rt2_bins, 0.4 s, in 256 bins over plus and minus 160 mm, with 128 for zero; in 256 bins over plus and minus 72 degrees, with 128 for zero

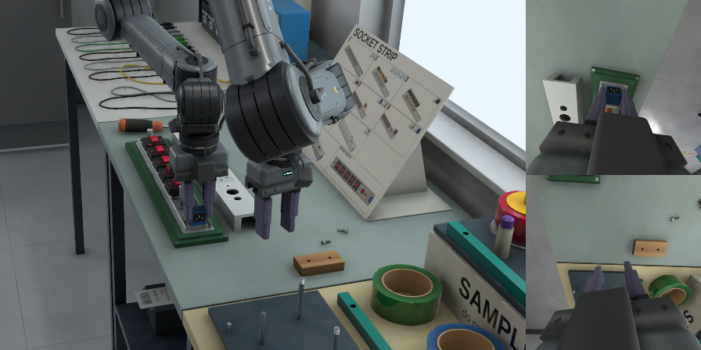R 179 -220 107, 0 0 -100, 98 22 0, 39. L 98 -47 57, 0 0 -100, -100 0 0, 27. Base. Camera -280 -1317 786, 33 83 -44, 94 -34 5

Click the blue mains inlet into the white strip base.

0 128 128 128 128 128 128 150 128 128 121 127 128 128 255 128 128 128
